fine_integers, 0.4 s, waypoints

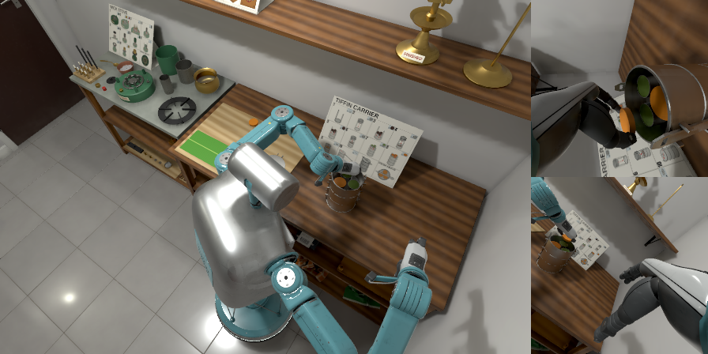R 381 -361 417, 23 13 -97, 84 48 26, 96, tips 15 -12 123, 21 106 124, 4 106 125. L 539 83 222, 47 52 -72, -74 67 0, 30, tips 16 -15 125, 16 -76 126, 6 -45 63. Base. Camera -64 -475 1296, 21 52 -83, 90 -44 -5
38101,-36095,41721,14939,25857,3413,9600,1503,-1201,12308,2120,10563,12425,406,10632,12533,53908,8280,22151,-9784,21997,3997,3044,1563,-1498,12450,1565,-7623,12555,638,-4462,6316,0,0,0

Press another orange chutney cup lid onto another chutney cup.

38115,-36034,41738,14938,25859,3416,9600,1500,-1198,12309,2123,10560,12426,403,10630,12534,53897,7808,21688,-9733,22050,3910,1550,1714,-3013,12247,1700,-6106,12314,639,-4464,6307,-4,2,1
